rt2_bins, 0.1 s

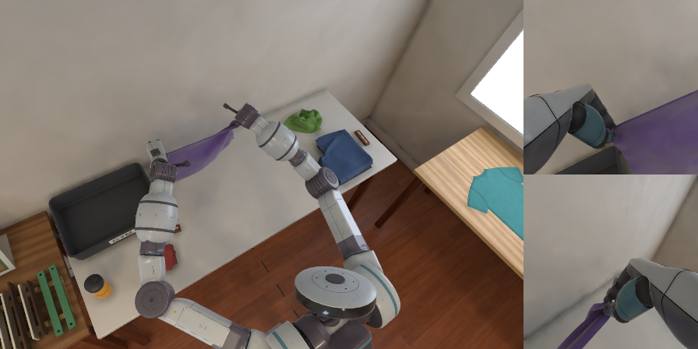R 1051 -202 329, 33 17 -93, 47 -89 1, 0, tips 22 47 153, 30 64 155, 6 58 154. L 1051 213 329, 41 -13 -90, -91 0 -42, 0, tips 20 -45 154, 26 -62 154, 7 -58 153. Base. Camera 136 402 1546, 41 -36 -84, -55 -83 8

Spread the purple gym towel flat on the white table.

0 128 128 122 128 128 128 254 128 128 128 128 128 128 128 128 128 129 128 123 128 126 129 254 128 128 128 128 128 128 128 128 128 128 128 128
